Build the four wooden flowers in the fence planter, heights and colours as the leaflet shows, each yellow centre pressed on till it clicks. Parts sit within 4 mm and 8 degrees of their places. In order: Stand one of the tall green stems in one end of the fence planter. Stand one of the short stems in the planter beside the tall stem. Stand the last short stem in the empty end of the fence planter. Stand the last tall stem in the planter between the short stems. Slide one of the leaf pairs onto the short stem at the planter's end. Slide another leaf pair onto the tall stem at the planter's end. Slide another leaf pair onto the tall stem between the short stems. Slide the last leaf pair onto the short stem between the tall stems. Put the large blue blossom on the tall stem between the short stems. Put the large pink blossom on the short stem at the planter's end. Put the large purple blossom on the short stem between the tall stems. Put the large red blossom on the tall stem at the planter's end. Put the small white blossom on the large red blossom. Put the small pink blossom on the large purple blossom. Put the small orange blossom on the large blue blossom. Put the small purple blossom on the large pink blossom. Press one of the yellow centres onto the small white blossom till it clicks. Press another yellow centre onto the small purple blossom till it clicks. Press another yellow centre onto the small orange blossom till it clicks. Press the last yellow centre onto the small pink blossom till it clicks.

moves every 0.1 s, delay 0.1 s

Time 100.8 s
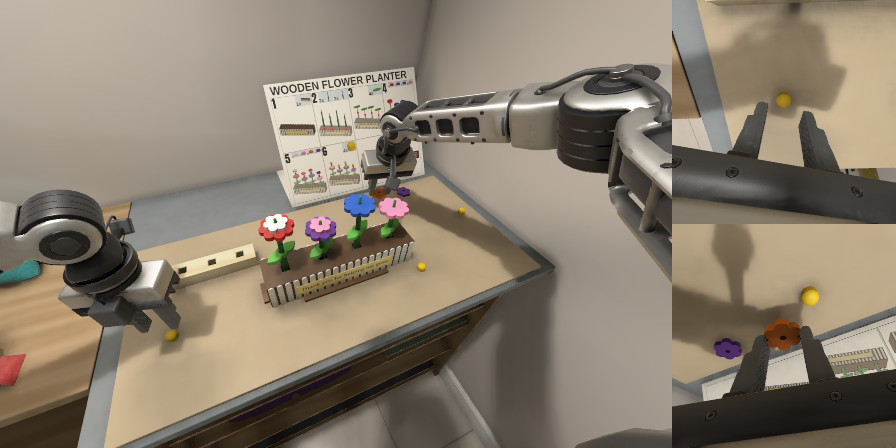C544 R524599388495595530401500486033e567525317 L427600300500600500599500512034e375523255 E487544

R491456459499504500500
R489457455499504500500
R489459453499504499500
R489461452499505499500
R488463451499505500500
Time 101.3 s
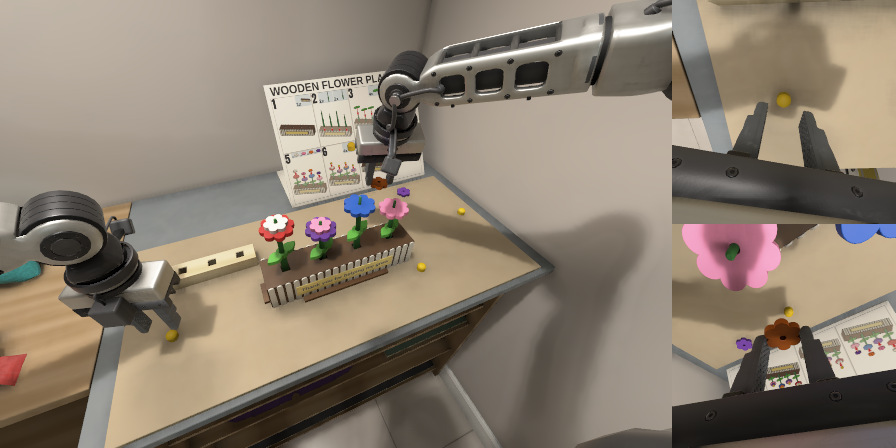C544 R519575365498595530400500493033e578506311 L427600300500600500599500512034e375523255 E487544

R487465449499504500500
R487467449499504500500e502475487
R488474452499503500500e499478488
R490484458499502500500e497484492
R493497470
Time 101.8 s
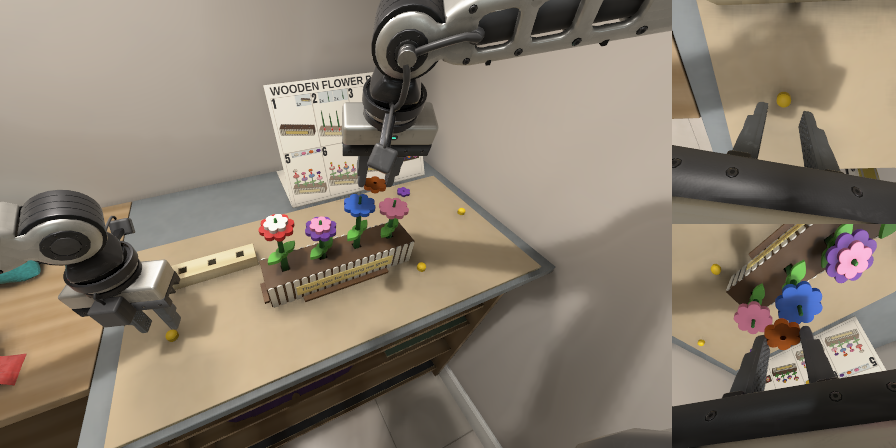C544 R512558338500595530400500500033e581493303 L427599300500600500599500512034e375522255 E487544

R495505483500501500500
R497506492
hold
R500501500499500500500
R500500500
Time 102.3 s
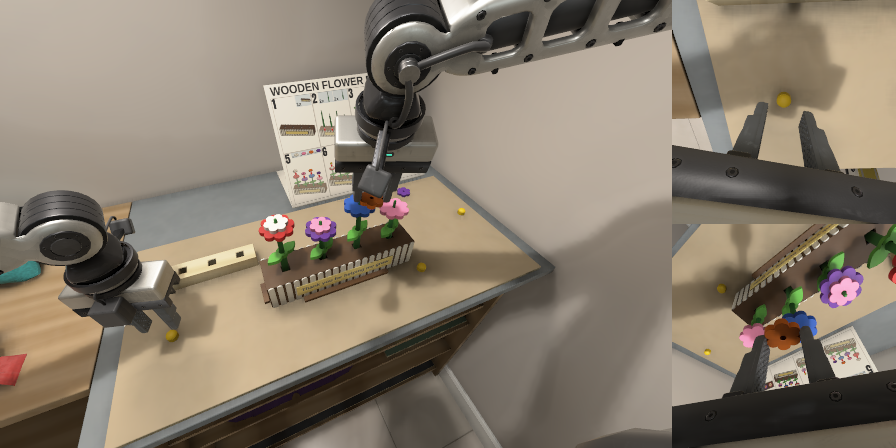C544 R510560331500595530400500501033e579491303 L427600300500600500599500512034e375523255 E487544

hold
R499500502
R497503509
R494505517
R492505519501501500500
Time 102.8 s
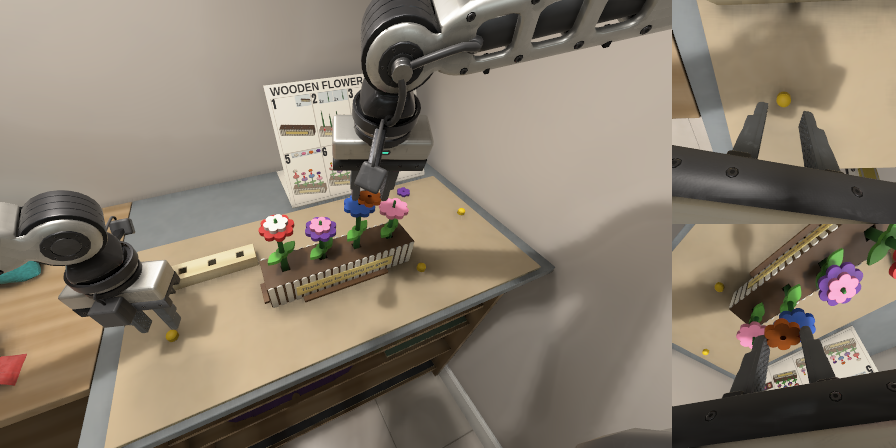C544 R509561334500596529400500501033e579492304 L427600300500600500599500512034e375523255 E487544

R493505517
R496505510
R499506503
R500506500
R500507500
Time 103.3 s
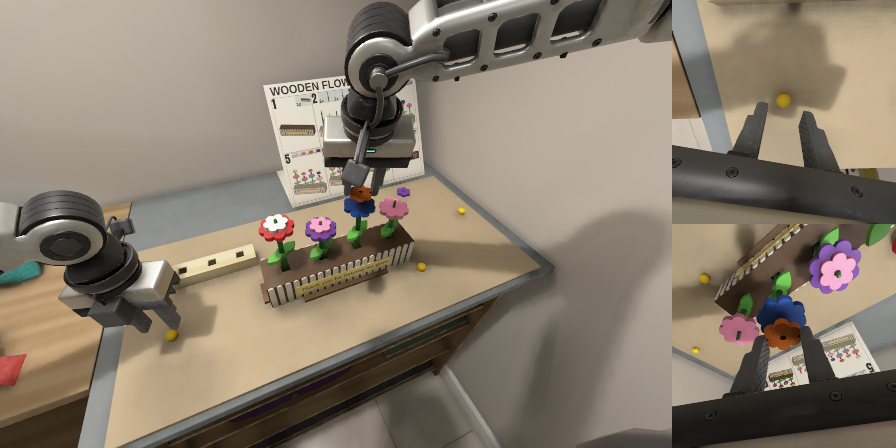C544 R507564340501595530400500502033e575494306 L427600300500600500599500512034e375523255 E487544

R500505500
hold
hold
R500505500
R500509500
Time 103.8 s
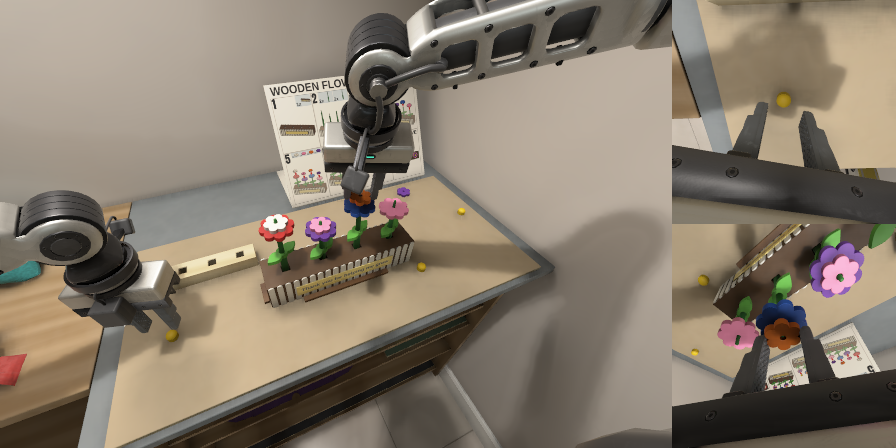C544 R507565340500595530400500502033e575495307 L427600300500600500599500512034e375523255 E487544

R500507500
R500502500500500500511
hold
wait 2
R500499500
R501492501
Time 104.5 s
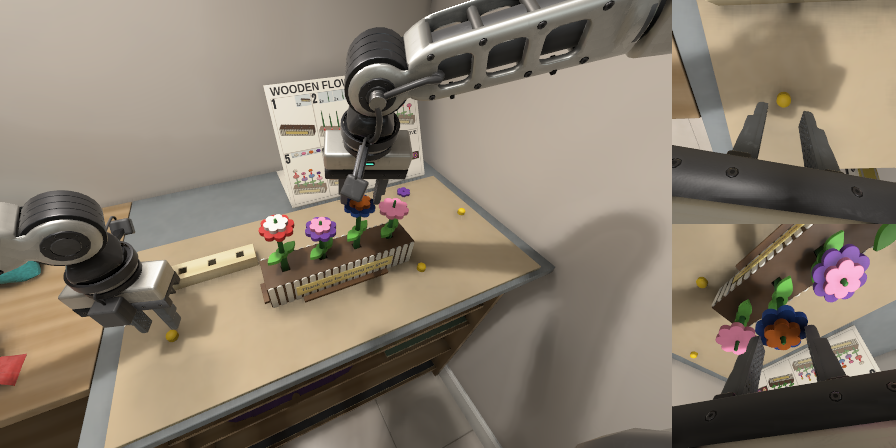C544 R507568340501595530400500502044e574496308 L427600300500600500599500512034e375523255 E487544

R502486504
R508489513
R514497523501500500508
R520508533502500500500e509508500
R524516540503500500500e508512502
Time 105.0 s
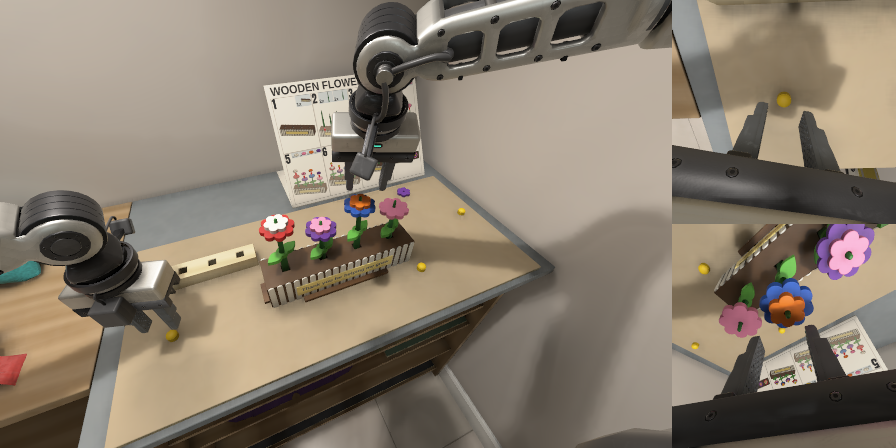C544 R510564345500595531400500502046e577496307 L427600300500600500599500512034e375523255 E487544

R525522543503500500500e507516504
R526525544503500500500
R526526544504500500500
R526527543504500500500
R526529543504500500500
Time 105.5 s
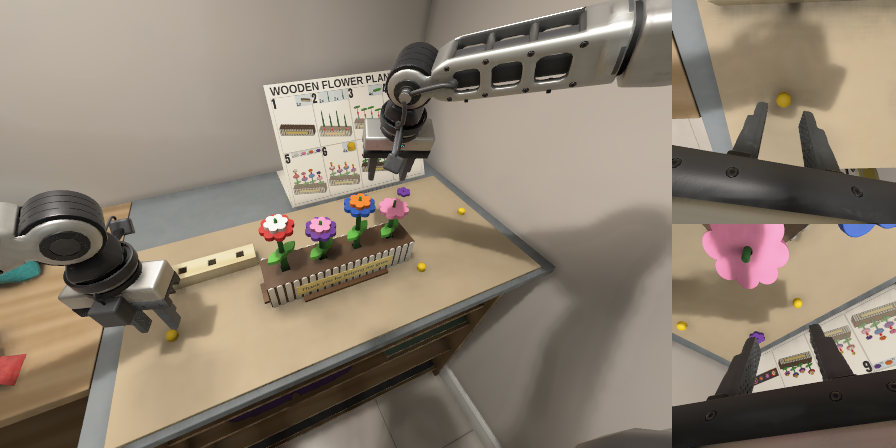C544 R524575368500593536400500502052e580505309 L427600300500600500599500512034e375523255 E487544

R525529543504500500500
R525529542504500500500
R524529541504500500500
R521526537503500500500
R516522530503500500500
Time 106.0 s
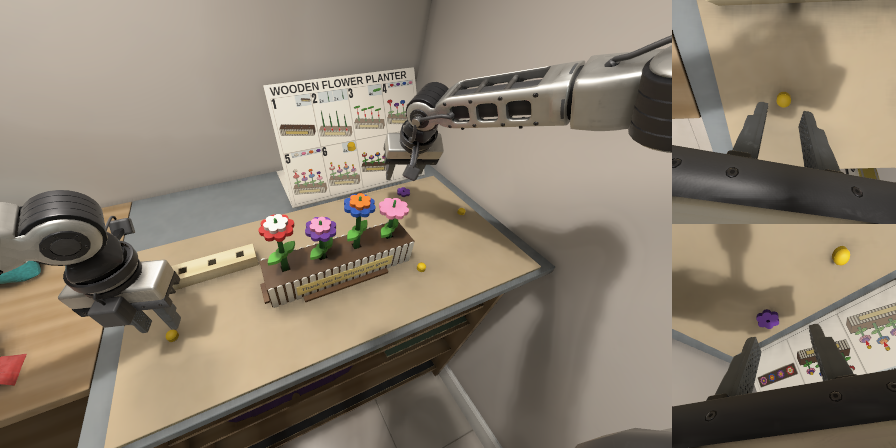C544 R538591391501591541400500502052e578518313 L427600300500600500599500512034e375523255 E487544

R511515522
R507510514
R503505507
hold
hold
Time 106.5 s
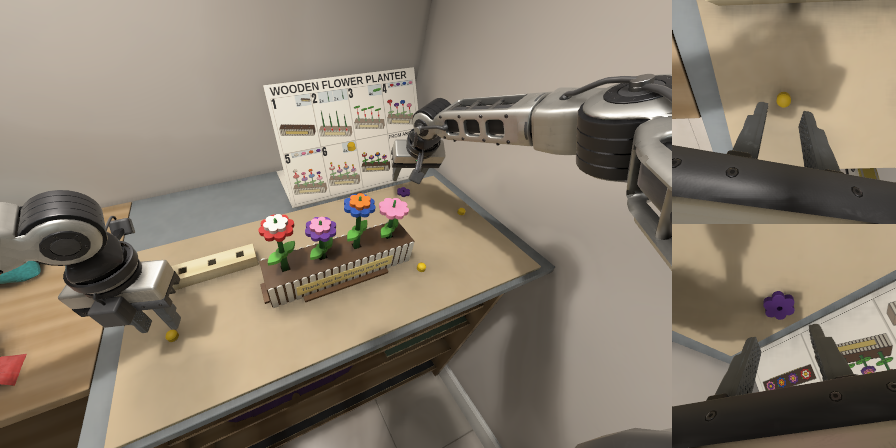C544 R544599402501590543400500502052e572526316 L427600300500600500599500512034e375523255 E487544

R500510500
R500521500
R499524500
R499519500
R500511500
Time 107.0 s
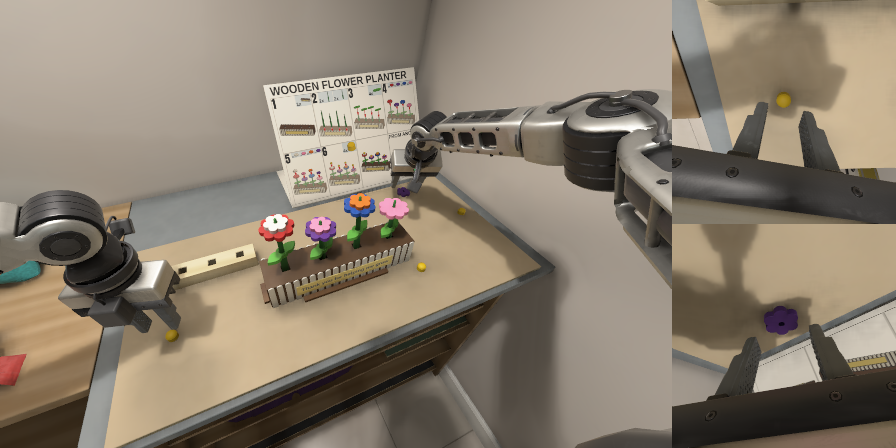C544 R544606402501590543400500502052e570530316 L427600300500600500599500512034e375522255 E487544

R500504500500501500460
R500501500500501500460
R500500500500500500460
R500500500500499500490
R500498499500500500490
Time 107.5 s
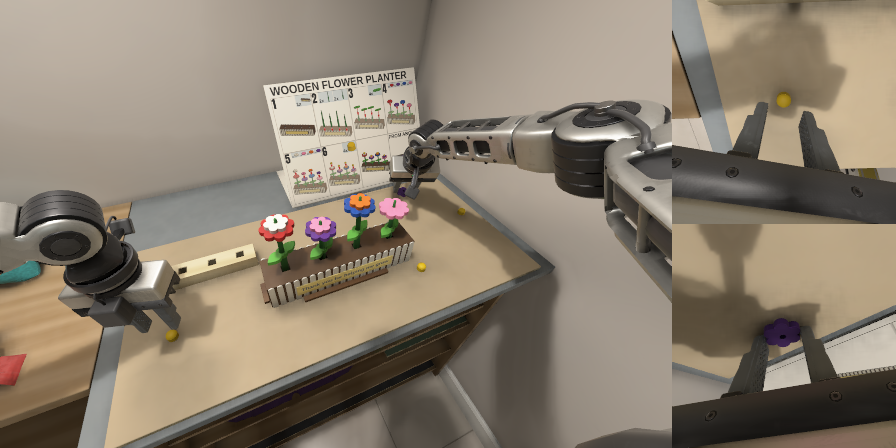C544 R544609402501590544400500503035e570532316 L427600300500600500599500512034e375523255 E487544

R499491497500499500490
R498482492500496500500
R496474479500490500500e526473491
R493468467500483500500
R490464457500477500500
